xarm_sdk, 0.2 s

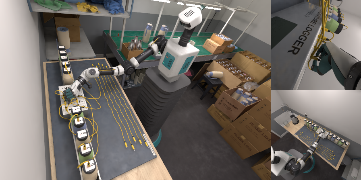R 789 -181 121, 92 -18 -36, 21 98 4, 9, tips 18 30 107, 18 63 108, 7 44 74, -10 40 66, -21 39 60. Base. Camera 879 508 870, -54 -50 -68, -80 57 21
arm.set_servo_cartesian([789.3, -180.7, 121.2, 174.4, 68.9, 162.6])
arm.set_gripper_position(76)
arm.move_thumb(18.0, 29.8, 106.6)
arm.move_index(17.8, 62.9, 107.6)
arm.move_middle(6.7, 44.0, 73.9)
arm.move_ring(-9.7, 39.9, 66.0)
arm.move_little(-21.1, 39.3, 59.7)
base.move(0.0, 0.0, 0.0)

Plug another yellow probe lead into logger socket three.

arm.set_servo_cartesian([794.3, -183.0, 120.4, 174.6, 69.0, 162.7])
arm.set_gripper_position(81)
arm.move_index(17.7, 64.1, 107.5)
arm.move_middle(6.7, 43.9, 73.3)
arm.move_ring(-9.8, 39.8, 65.9)
arm.move_little(-21.7, 39.4, 59.2)
base.move(-0.2, 0.0, 0.0)
